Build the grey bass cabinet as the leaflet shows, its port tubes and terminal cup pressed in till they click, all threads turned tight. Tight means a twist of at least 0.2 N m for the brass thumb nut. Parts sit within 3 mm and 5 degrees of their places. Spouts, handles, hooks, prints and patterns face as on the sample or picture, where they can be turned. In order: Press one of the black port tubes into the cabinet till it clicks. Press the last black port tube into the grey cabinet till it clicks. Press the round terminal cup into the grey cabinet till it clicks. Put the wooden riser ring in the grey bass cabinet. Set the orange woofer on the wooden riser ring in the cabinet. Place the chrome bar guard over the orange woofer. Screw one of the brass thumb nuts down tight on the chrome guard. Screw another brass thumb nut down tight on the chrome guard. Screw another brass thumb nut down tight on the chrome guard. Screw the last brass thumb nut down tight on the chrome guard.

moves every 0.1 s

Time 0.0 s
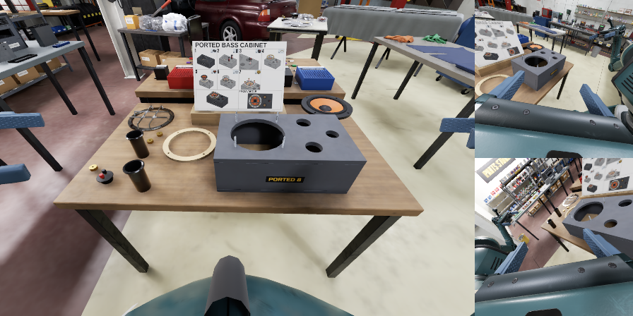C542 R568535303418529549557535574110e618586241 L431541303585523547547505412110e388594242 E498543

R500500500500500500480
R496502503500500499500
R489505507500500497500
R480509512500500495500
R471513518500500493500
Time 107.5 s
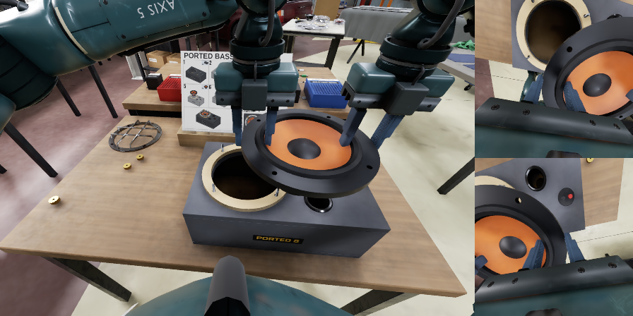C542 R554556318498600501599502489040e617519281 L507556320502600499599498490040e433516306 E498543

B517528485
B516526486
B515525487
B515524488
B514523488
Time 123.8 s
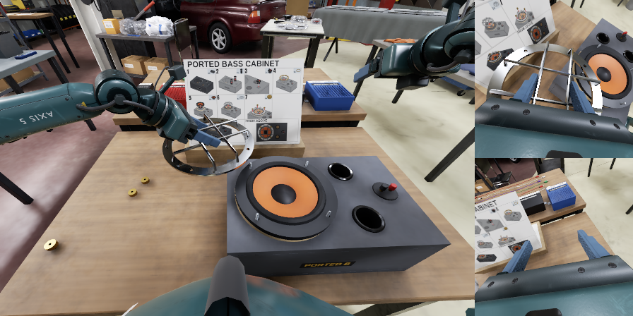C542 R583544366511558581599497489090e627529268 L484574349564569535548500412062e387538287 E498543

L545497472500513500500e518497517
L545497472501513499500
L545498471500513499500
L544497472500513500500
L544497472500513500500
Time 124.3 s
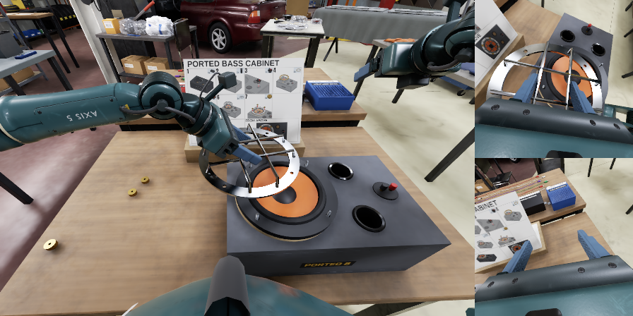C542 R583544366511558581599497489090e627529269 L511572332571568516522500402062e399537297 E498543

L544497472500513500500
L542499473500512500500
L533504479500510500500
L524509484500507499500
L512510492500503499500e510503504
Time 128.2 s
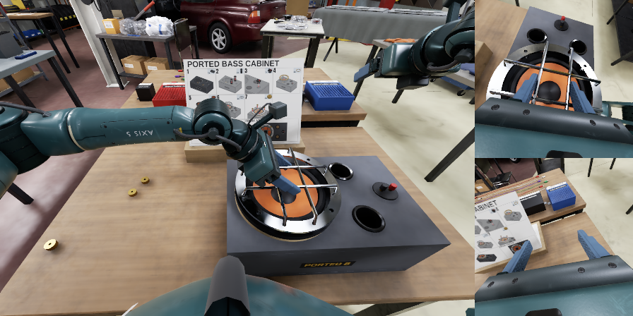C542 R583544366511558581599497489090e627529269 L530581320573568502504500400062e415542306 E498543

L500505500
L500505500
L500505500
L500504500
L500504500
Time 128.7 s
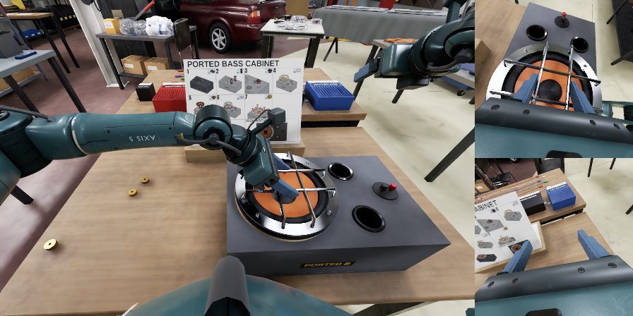C542 R583544366511558581599497489090e627529269 L530584320573568502504499400062e415544305 E498543

L500504500
L500503500
hold
L500499500500500500500
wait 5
L500500500501500501516
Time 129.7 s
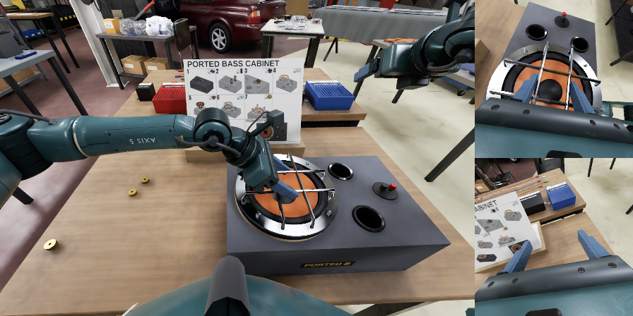C542 R583544366511558581599497489090e627529269 L530585320574568502503499400062e415545305 E498543

hold
hold
hold
R500500500500500500470
R502503499499499500500 L500494500
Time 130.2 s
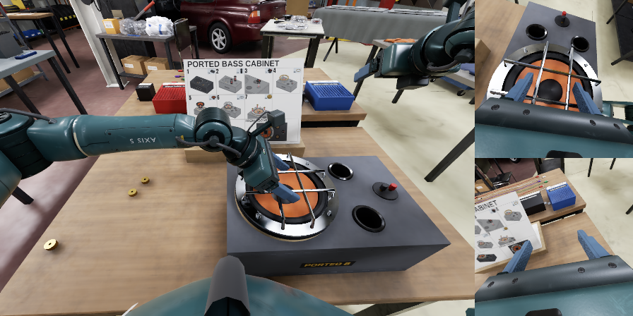C542 R583544366511558581599497489085e627529269 L530585320573568502503499400078e415545305 E498543

R506508498497497499500 L499486500500499500512
R511515498494494498500 L492478503500496500500
R515522496492491498500 L480475507500492500500
R518527495490488498500 L468477512501487499500
R521529494489487497500 L461484514501484499500
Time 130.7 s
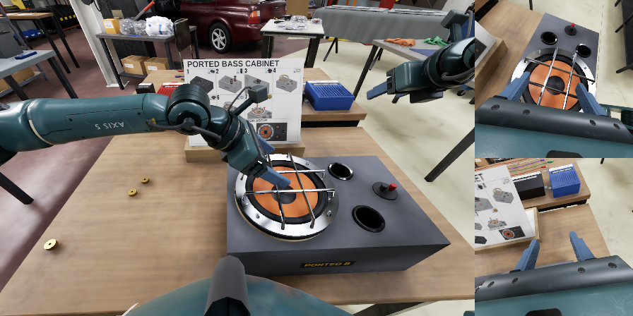C542 R591555364501568573600493506060e629532263 L519573324573567514519500402090e408538302 E498543

R522531494488487497500 L458488515501482499500
R522531494488487497500 L457488516501482499500
R521531493488487496500 L456488516501482499500
R522530493488487496500 L456489516501482500500e472491476
R522530493488487497500 L456489516501482500500
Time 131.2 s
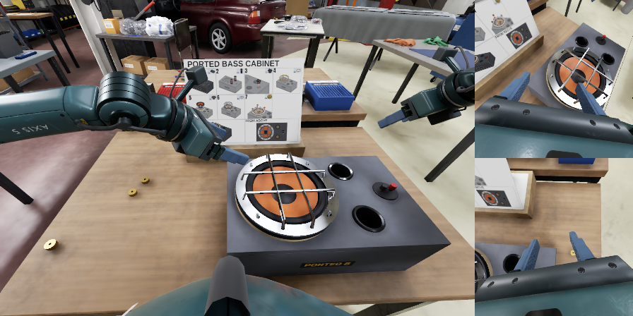C542 R602570360491582556595491529060e631535259 L498567332566566537548502412090e390534290 E498543

R522531493488487497500 L455488516502482499500
R522530494489487497500 L456488515501482499500
R523530493489487496500 L455488515501482500500
R522530493489488496500 L456489515501482500500
R520532494488487496500e495500515 L454488515501482499500e484495475
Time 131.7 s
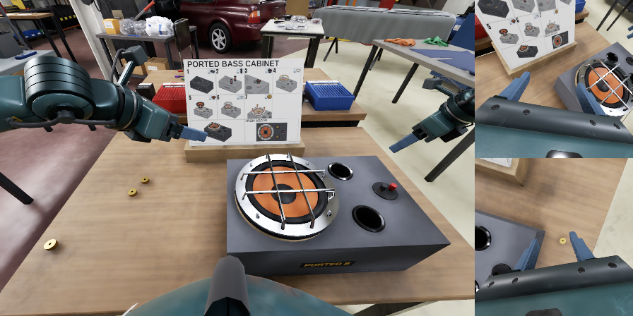C542 R616589355485594531584495554060e630537263 L471560341548564561577503436090e378533276 E498543

R517533495489487495500e493499517 L454488515501482499500
R514533495490487494500 L454488515502482500500
R510536496490487493500 L454488515502481500500
R506537497491487493500 L455488514501482499500
R503538498492487492500 L454488514501482499500
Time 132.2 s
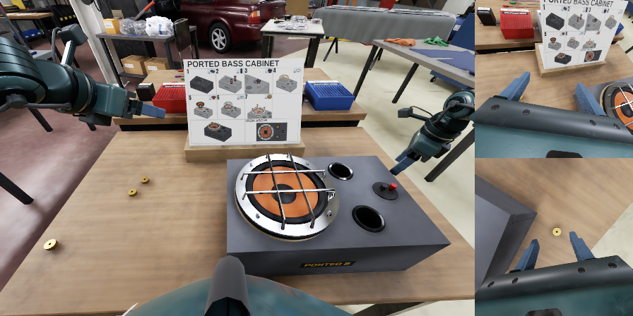C542 R622608353491599509567499574060e625539274 L445554349525561575594503466090e372532265 E498543

R502537498492488492500 L454488513501482499500
R501536499494491493500 L454488513501482499500
R501533499496494495500 L454488513501482499500
R501525499498496497500 L454488513501481499500
R500515500 L455488512501482500500e498496495
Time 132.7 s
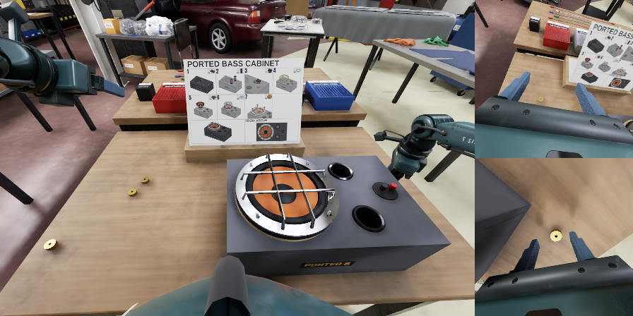C542 R623625352500600500556500583060e620545282 L420547356499560580600501501090e370532260 E498543

R500507500 L460490511501484500500e499495497
L467492508501487500500
L477494506501491500500
L486496504501495500500
L494498502500497500500
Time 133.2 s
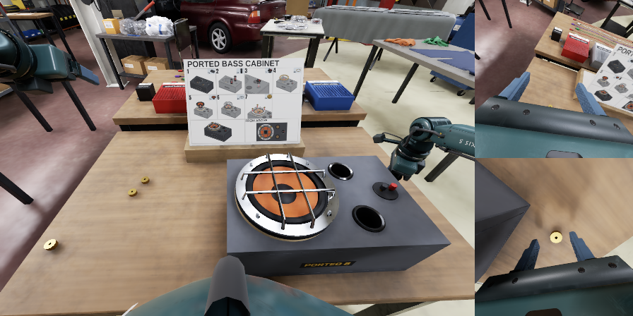C542 R623626352500600500556500583060e620545282 L406543360485558580598501518090e370531259 E498543

L498500500500499500500
hold
hold
hold
R503507500500500501482
R505513500
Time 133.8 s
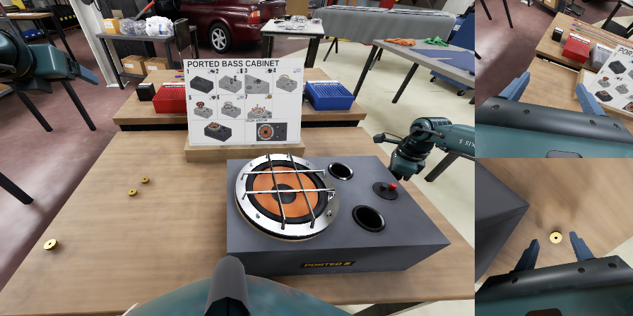C542 R623627352500600500556500583060e620546282 L406543360484558580598501519090e370531259 E498543

R504516500500501500500
R502515500
R501512500
R500508500
R500505500
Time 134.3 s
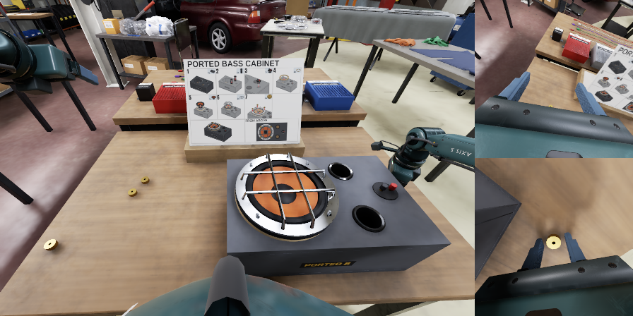C542 R625634352500600500557500582042e618549284 L406543360484558580598501519090e370531259 E498543

hold
hold
R500499500500500500474
hold
R500500500
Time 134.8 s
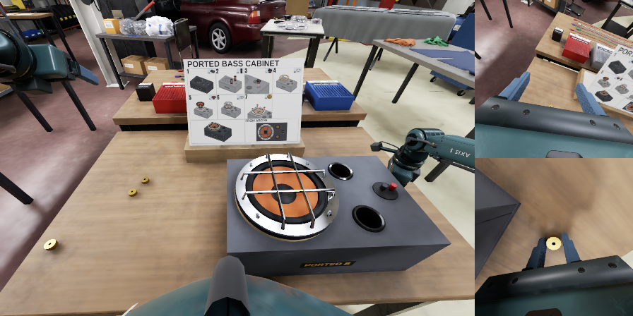C542 R625634352500600500557500582032e618549284 L406543360484558580598501519090e370531259 E498543

hold
hold
hold
R500492500
R499482500500498500500
R496472499500493500500
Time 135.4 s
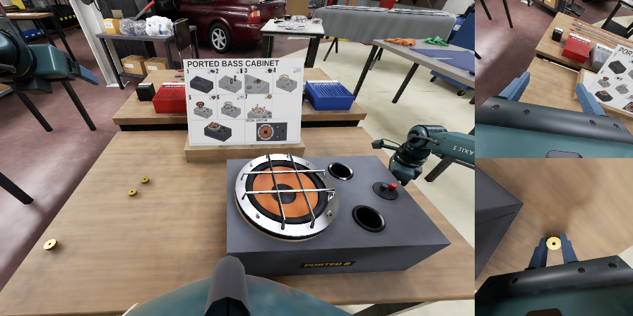C542 R625632352500600500557500582026e619548283 L406543360484558580598501519090e370531259 E498543

R493467498500488500500
R491466498500485500500
R489467497500483500500
R488467497500482500500e505485495
R488467497500482500500
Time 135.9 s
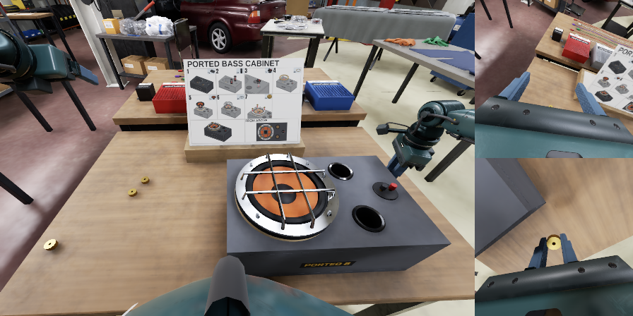C542 R619612351500600500530500595026e622540278 L406543360484558580598501519090e370531259 E498543

R488467498500482499500
R488467498500481499500
R487469497499482500500
R486471497500482500500
R483474497500482500500
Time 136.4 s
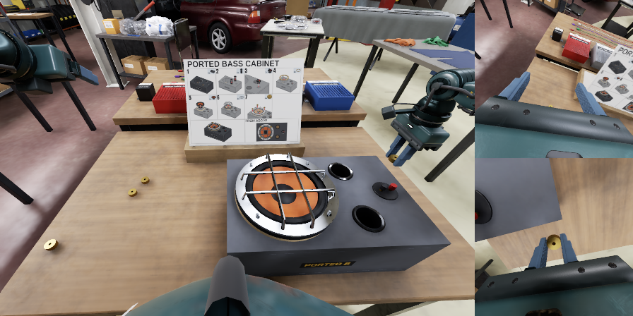C542 R612595350500600500496500600026e623535277 L406543360484558580598501519090e370531259 E498543

R481478496500482500500
R478482496500482500500
R476487496500482500500
R472490496500482500500
R470494495500482500500
